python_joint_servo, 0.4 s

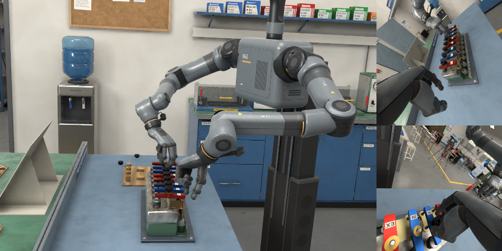R joints 40 53 -58 108 93 -62 -61, 449 -81 181, 1 0 -100, -33 95 0, 25, tips 17 26 123, 25 68 125, 6 68 125, -13 40 66. L joints 15 64 -24 103 90 -58 -60, 540 300 216, 17 4 -98, -25 97 0, 13, tips 16 -26 123, 25 -67 125, 6 -43 74, -13 -40 67. Torso joints 892. Base. Camera 1129 1417 719, -44 -87 -23, -89 45 5
right.servo_j([0.689, 0.925, -1.018, 1.888, 1.616, -1.085, -1.059])
right.gripper.move(0.025)
right.move_thumb(0.017, 0.026, 0.123)
right.move_index(0.025, 0.068, 0.125)
right.move_middle(0.006, 0.068, 0.125)
right.move_ring(-0.013, 0.040, 0.066)
left.servo_j([0.264, 1.125, -0.426, 1.799, 1.569, -1.008, -1.049])
left.gripper.move(0.013)
left.move_thumb(0.016, -0.026, 0.123)
left.move_index(0.025, -0.067, 0.125)
left.move_middle(0.006, -0.043, 0.074)
left.move_ring(-0.013, -0.040, 0.067)
torso.move(0.892)
base.move(0.000, 0.000, 0.000)

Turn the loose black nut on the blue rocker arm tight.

right.servo_j([0.698, 0.915, -1.019, 1.875, 1.623, -1.101, -1.067])
right.gripper.move(0.022)
right.move_thumb(0.017, 0.028, 0.124)
right.move_index(0.025, 0.065, 0.125)
right.move_middle(0.006, 0.064, 0.125)
right.move_ring(-0.013, 0.040, 0.067)
left.servo_j([0.267, 1.123, -0.426, 1.794, 1.571, -1.010, -1.052])
left.move_ring(-0.013, -0.040, 0.066)
